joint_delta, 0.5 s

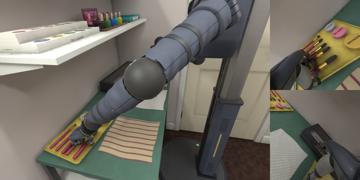R joints -13 16 -8 136 9 -82 9, 383 -193 614, 0 0 -100, 99 16 0, 96, tips 15 -12 123, 21 106 124, 4 106 125, -13 107 122, -28 104 102. L joints 59 54 -106 71 43 -12 50, 560 384 469, 1 0 -100, -99 17 -1, 10, tips 17 -29 106, 18 -64 107, 6 -43 74, -10 -40 66, -22 -39 60. Torso joints 829. Base. Camera 184 770 1021, 24 -83 -50, -97 -25 -6

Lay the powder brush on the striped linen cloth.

R504499498497499497500500t500500500i500500500r500500500 L516478468473535510487501t501500500i499498502m500500500r500500500l500500500
